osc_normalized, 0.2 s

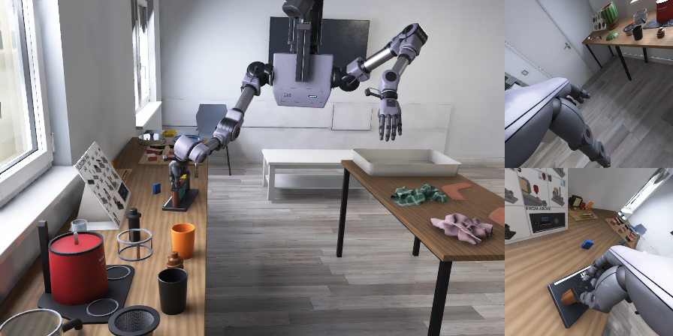R 484 -506 119, 1 0 -100, -82 -57 -1, 16, tips 12 31 124, 22 62 125, 5 61 125, -12 43 55, -28 40 51. L 517 347 406, 0 0 -100, -100 0 0, 96, tips 15 12 123, 26 -105 124, 5 -106 125, -16 -106 122, -40 -102 103. Base. Camera 2255 115 743, -95 -15 -28, -16 99 3

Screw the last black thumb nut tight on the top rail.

[0.000, 0.000, 0.000, -0.001, 0.000, -0.025, 0.97, 0.000, 0.000, 0.000, 0.000, 0.000, 0.000, 0.000, 0.000, 0.000, 0.000, 0.000, 0.000, 0.000, 0.000, 0.000, 0.000, 0.000, 0.000, 0.000, 0.000, 0.000, -1.00, 0.000, 0.000, 0.000, 0.000, 0.000, 0.000, 0.000, 0.000, 0.000, 0.000, 0.000, 0.000, 0.000, 0.000, 0.000, 0.000, 0.000, 0.000]
